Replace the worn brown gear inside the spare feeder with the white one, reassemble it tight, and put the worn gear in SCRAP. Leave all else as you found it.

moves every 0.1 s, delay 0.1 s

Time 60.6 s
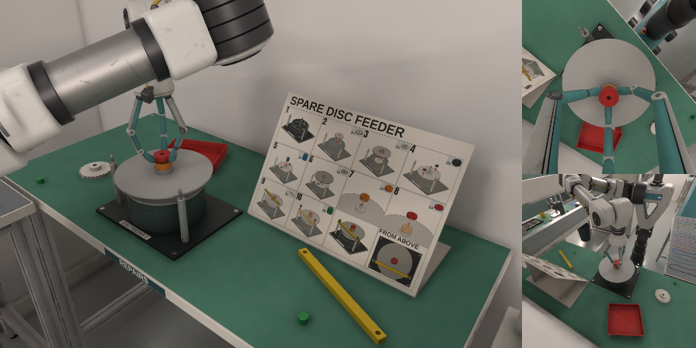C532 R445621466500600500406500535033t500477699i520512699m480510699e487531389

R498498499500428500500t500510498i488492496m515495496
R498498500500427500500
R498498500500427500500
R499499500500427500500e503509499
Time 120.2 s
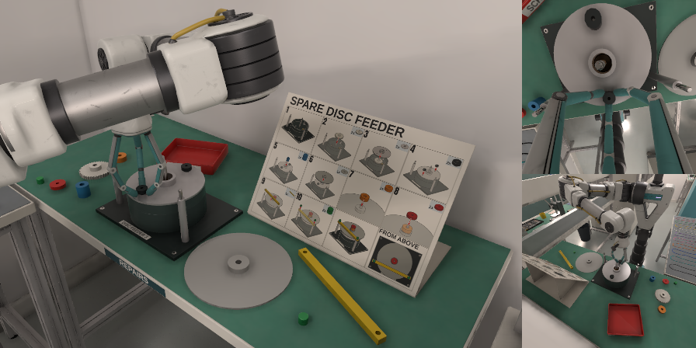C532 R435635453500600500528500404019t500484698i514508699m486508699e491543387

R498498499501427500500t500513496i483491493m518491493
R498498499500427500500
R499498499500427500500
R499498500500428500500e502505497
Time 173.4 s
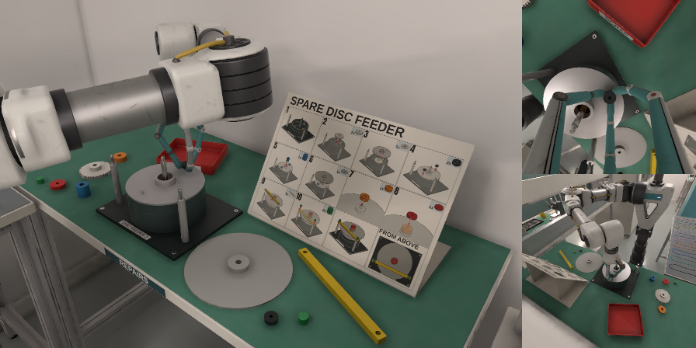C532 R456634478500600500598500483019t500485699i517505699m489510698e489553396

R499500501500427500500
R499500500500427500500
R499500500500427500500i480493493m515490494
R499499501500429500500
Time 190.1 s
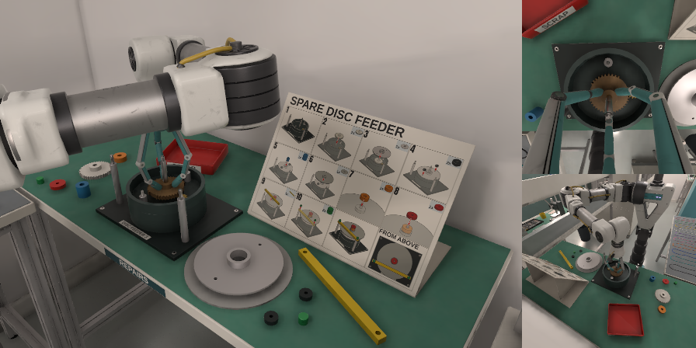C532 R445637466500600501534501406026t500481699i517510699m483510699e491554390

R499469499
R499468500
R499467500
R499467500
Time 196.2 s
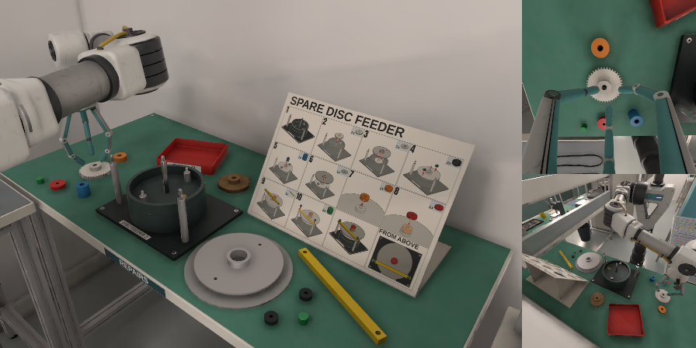C532 R387646511500600500534500406044t500471699i524514700m476514699e443561443

hold
R498498504
R497497508
R497497510
R497499509
R498500506
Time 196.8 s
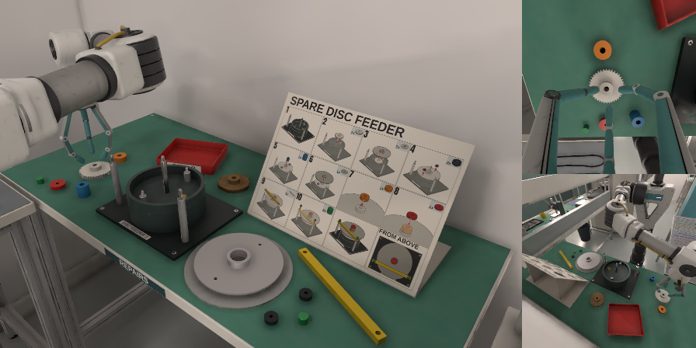C532 R386646513500600500534500406044t500471699i524514700m476514699e442562444

R499501503
hold
hold
hold
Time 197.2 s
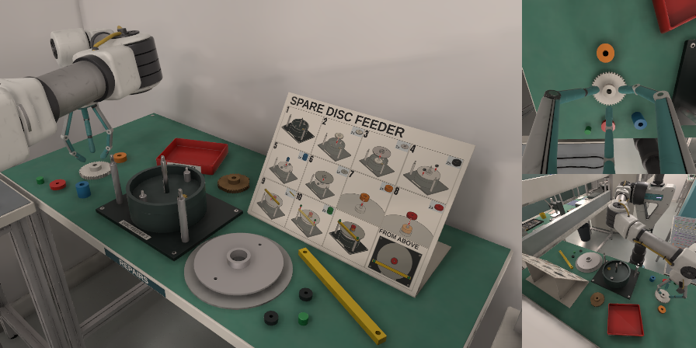C532 R386646515500600500534500406044t500471699i524514700m476514699e440562444

R499506499
R499512500
R499517500
R499517500
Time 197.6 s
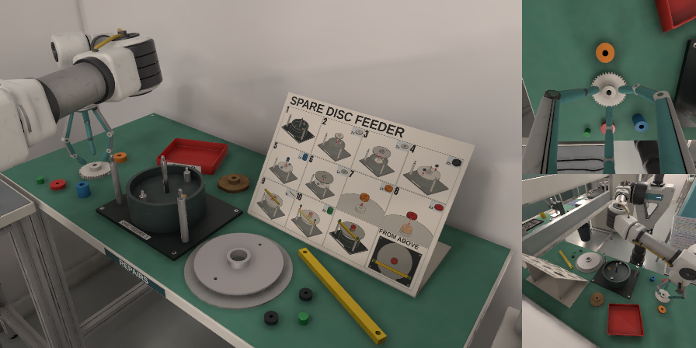C532 R386649515500600500534500406044t500471699i524514700m476514699e440563444

R499515500
R499511500t500503500i497499500m502498500
R499508500t500508500i496498500m507496500
Rt500510500i496498500m504497500
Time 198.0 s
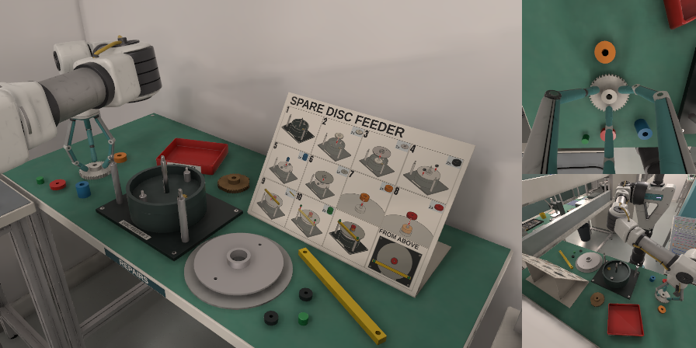C532 R386654515500600500534500406041t500473699i523513700m477513699e439566444

R499502500t500505500i496497500m504498500
Rt500503500i496497500m504498500
Rt500501500i496497500
Rt500504499i496498499m505497499
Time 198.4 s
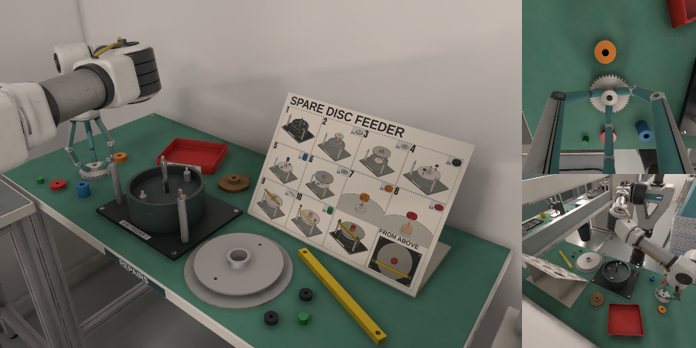C532 R386655515500600500534500406029t500481700i518510700m481511700e439567444

Rt500508497i491495496m510494496
Rt500511497i487493495m514492495
R499497499t500510497m514492495
R499493499
R502485497
R506477494
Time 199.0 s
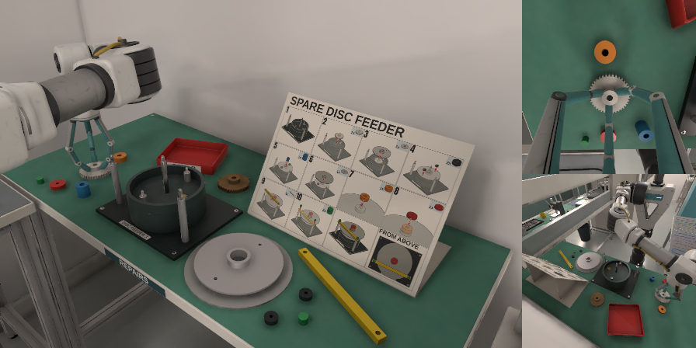C532 R386654515500600500534500406026t500483699i517510699m482510699e439566444

R514469487
R525463478
R535459470
R540456465
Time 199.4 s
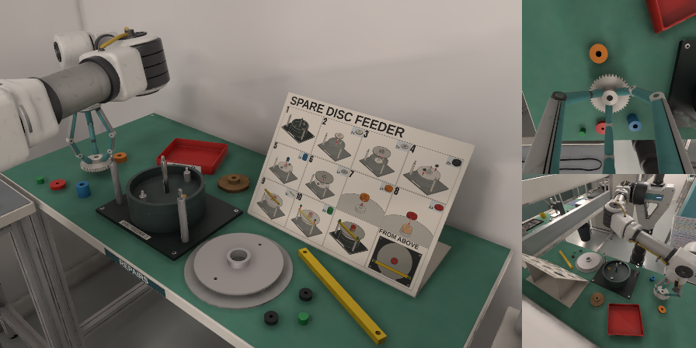C532 R390645512500600501534501406026t500483699i517510699m482510699e446561442

R542455464e545471468
R543456464
R542456464
R542456464
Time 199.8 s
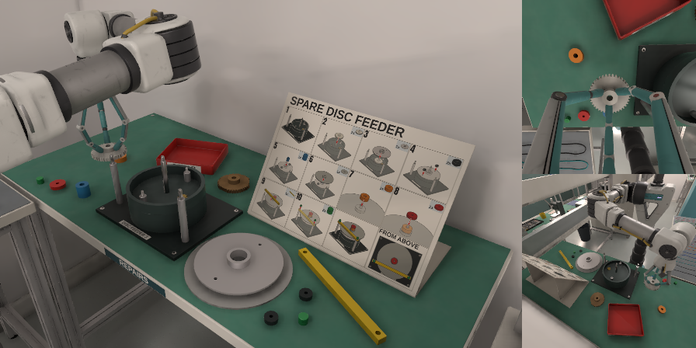C532 R405631500500600501534501406026t500483699i517510699m482510699e461551431

R543457463
R544461462m514494495
R546465461
R547469460
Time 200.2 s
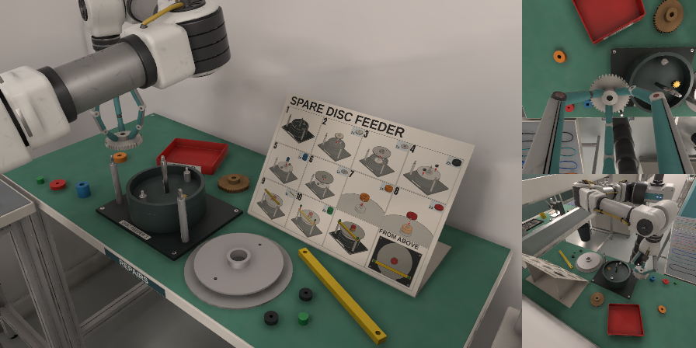C532 R419617488500600501534501406026t500483699i517510699m483510699e474544417

R548474460
R546481461
R540492465i487493495m512493496
R531505472
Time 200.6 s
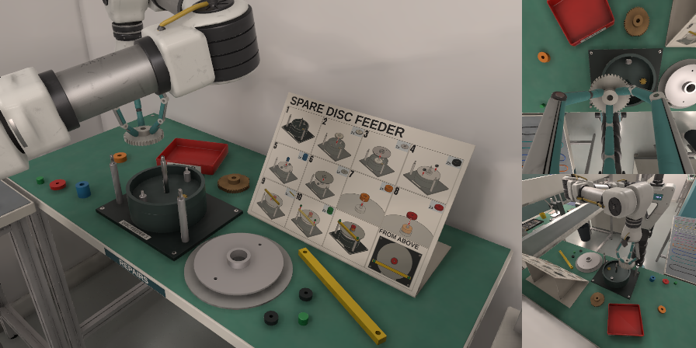C532 R436608474500600501534501406026t500483699i518510699m483511699e485541400

R521514481
R511517489
R504514495
R500508499e502502496
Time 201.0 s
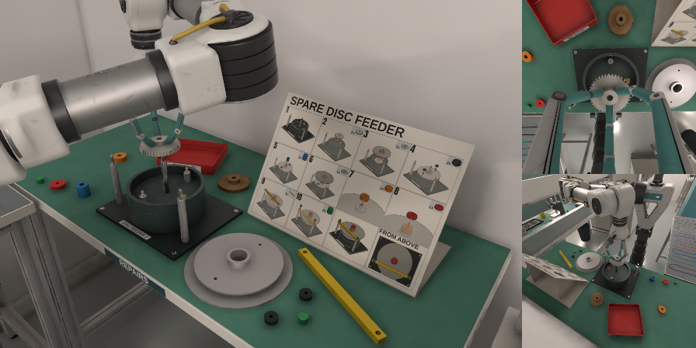C532 R445612466500600501534501406026t500483699i518510699m483511699e490544390

R499504500
hold
hold
Ri486494496m512492496
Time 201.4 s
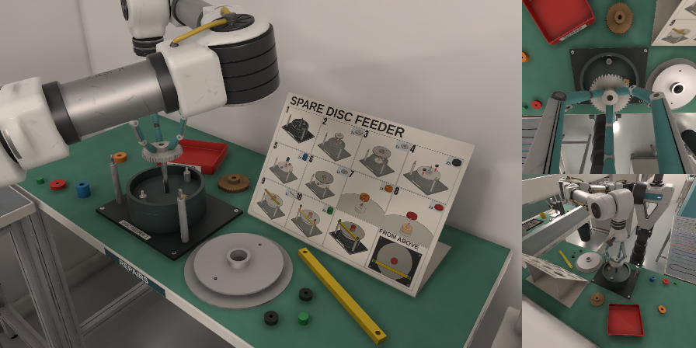C532 R445614466500600500534500406026t500483699i518510699m483511699e490544389

hold
hold
R498500500
R498502500
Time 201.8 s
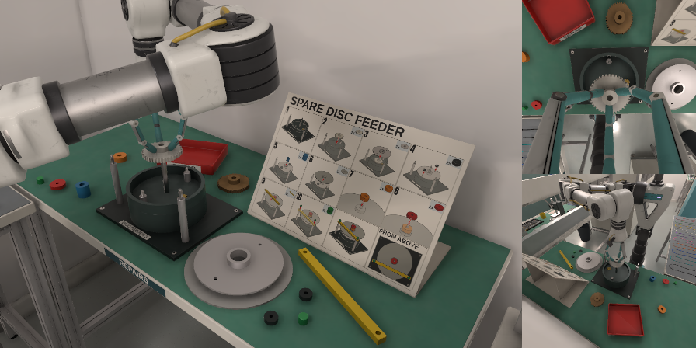C532 R445614466500600500534500406026t500483699i517510699m483510699e490544389

R498505500
R498507500
R498509500
R498509500
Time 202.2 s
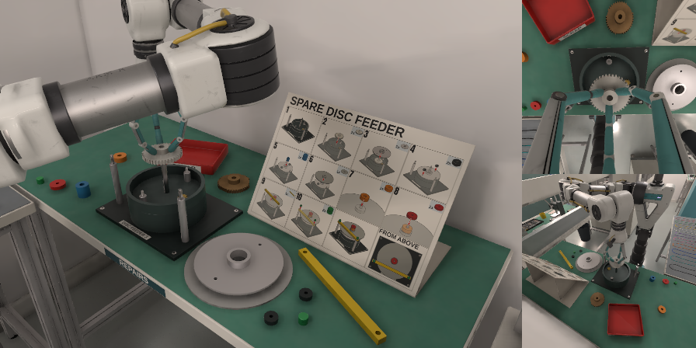C532 R445615466500600500534500406026t500483699i517510699m483510699e490545390

R498510500
R498509500
Rm513494496
hold
